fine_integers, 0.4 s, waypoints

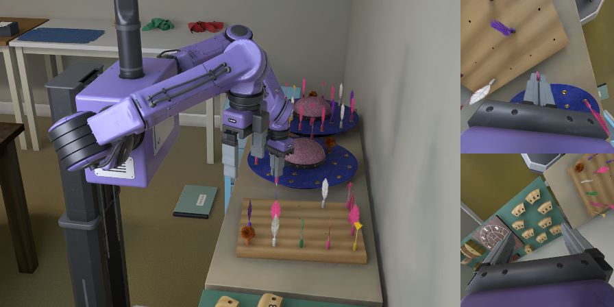R 403 -333 439, 0 0 -100, 39 92 0, 94. L 428 201 127, 1 0 -100, -78 63 -1, 6. Base. Camera 546 -1324 965, -15 88 -45, 98 17 0
40266,-33251,43905,-6225,-30792,-31,9400,42831,20098,12684,-13495,28308,-100,576,0,0,0

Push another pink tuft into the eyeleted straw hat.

40249,-33170,43904,-6221,-30799,-8,9400,40297,37237,14499,-12691,28706,-13,2,-1,-2,-3
